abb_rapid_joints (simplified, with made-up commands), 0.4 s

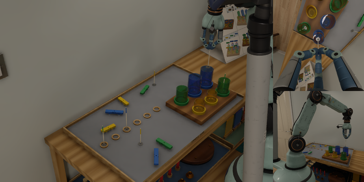R joints 37 15 93 6 65 -39, 388 -283 239, 0 0 -100, 100 0 0, 0, tips 0 -9 146, 7 4 147, -5 3 147. Torso joints 246. Base. Camera -315 882 948, 57 -58 -58, -72 -70 -1
MoveAbsJ [36.6,14.7,92.8,6.0,65.1,-38.8], v10, fine, tool0;
g_MoveTo 0.0;
Set_thumb [0.0,-8.6,146.1];
Set_index [7.4,3.8,146.6];
Set_middle [-4.9,2.8,146.9];
Set_torso [246.0];
Set_base [0.0,0.0,0.0];

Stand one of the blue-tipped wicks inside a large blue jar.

MoveAbsJ [36.5,15.5,92.1,5.9,64.9,-38.6], v10, fine, tool0;
g_MoveTo 0.1;
Set_thumb [0.0,-5.6,144.5];
Set_index [2.5,1.5,143.6];
Set_middle [-0.8,0.7,144.8];
Set_base [-0.2,0.2,0.0];
